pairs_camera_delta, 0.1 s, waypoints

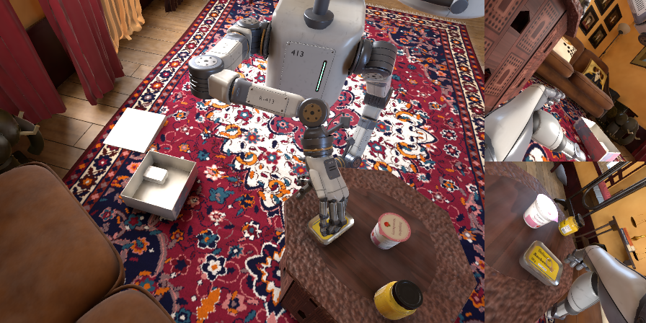R 167 111 645, -25 76 60, 56 62 -55, 87, tips 15 -4 125, 21 97 126, 4 97 126, -13 98 121, -28 98 106. L 221 25 1081, -98 -11 16, 19 -61 77, 96, tips 15 12 123, 21 -106 124, 4 -106 125, -13 -107 122, -28 -104 102. Camera 1072, 3 -61 -79

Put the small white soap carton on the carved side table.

R: position x=-74 y=-16 z=+11 rotation rx=-2.5 ry=+1.4 rz=+1.1 grip=-1 thumb thumb_x=+0 thumb_y=+0 thumb_z=+0 index index_x=+0 index_y=+1 index_z=+0 middle middle_x=+0 middle_y=+0 middle_z=+0 ring ring_x=+0 ring_y=+0 ring_z=+0 little little_x=+0 little_y=+0 little_z=+1 | L: position x=+0 y=+0 z=+0
